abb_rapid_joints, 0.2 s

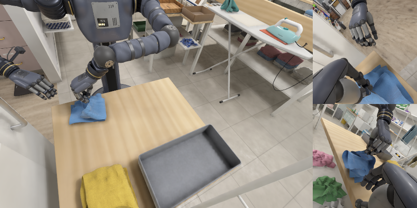R joints 55 109 -89 124 163 -27 -97, 341 -344 861, 20 29 -94, 64 69 35, 28, tips 15 25 124, 21 69 125, 4 68 125, -12 69 121, -28 71 109. L joints 83 0 -88 80 96 -55 -23, 444 -198 891, 1 0 -100, 15 99 0, 0, tips 13 -43 124, 22 -47 125, 8 -51 126, -13 -47 122, -27 -48 109. Torso joints 626. Base. Camera 929 -160 1389, -52 36 -77, 44 89 12
T_ROB_R: MoveAbsJ [54.6,109.4,-89.1,124.3,163.1,-26.9,-97.4], vmax, fine, tool0;
T_ROB_R: g_MoveTo 28.4;
T_ROB_R: Set_thumb [15.1,25.1,124.2];
T_ROB_R: Set_index [20.5,68.6,125.3];
T_ROB_R: Set_middle [4.0,68.3,124.7];
T_ROB_R: Set_ring [-12.4,68.9,121.5];
T_ROB_R: Set_little [-27.9,71.1,109.1];
T_ROB_L: MoveAbsJ [82.8,0.1,-88.3,80.0,95.8,-55.4,-22.8], vmax, fine, tool0;
T_ROB_L: g_MoveTo 0.0;
T_ROB_L: Set_thumb [13.3,-42.9,124.4];
T_ROB_L: Set_index [21.8,-46.8,124.5];
T_ROB_L: Set_middle [7.9,-50.6,125.6];
T_ROB_L: Set_ring [-12.6,-46.8,122.0];
T_ROB_L: Set_little [-27.2,-48.5,109.3];
Set_torso [626.4];
Set_base [0.0,0.0,0.0];

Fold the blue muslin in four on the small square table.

T_ROB_R: g_MoveTo 28.5;
T_ROB_R: Set_thumb [15.1,25.2,124.2];
T_ROB_R: Set_middle [4.0,68.2,124.7];
T_ROB_R: Set_ring [-12.6,68.4,121.2];
T_ROB_R: Set_little [-27.8,71.2,109.1];
T_ROB_L: MoveAbsJ [85.3,4.4,-87.9,85.5,93.9,-55.4,-15.1], vmax, fine, tool0;
T_ROB_L: Set_thumb [20.9,-83.6,99.8];
T_ROB_L: Set_index [17.5,-25.0,112.1];
T_ROB_L: Set_middle [4.8,-37.9,118.8];
T_ROB_L: Set_ring [-12.6,-46.7,122.0];
T_ROB_L: Set_little [-27.1,-49.2,109.3];
Set_base [0.2,0.0,0.0];
